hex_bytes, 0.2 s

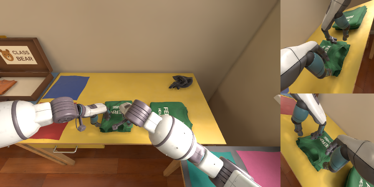R -75 612 342, 0 100 -1, -41 1 91, 32, tips 21 32 153, 29 84 155, 6 85 154. L -218 613 337, -1 100 -2, -61 -2 -79, 34, tips 21 -31 153, 30 -85 154, 6 -85 155. Base. Head 0 48. Camera 1423, 0 74 67, 100 0 0

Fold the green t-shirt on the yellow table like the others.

8117F182E7F37FA7EEB8780080080080080080080080080081F8058298157E4862B85800800800800800800800800800800800800800800
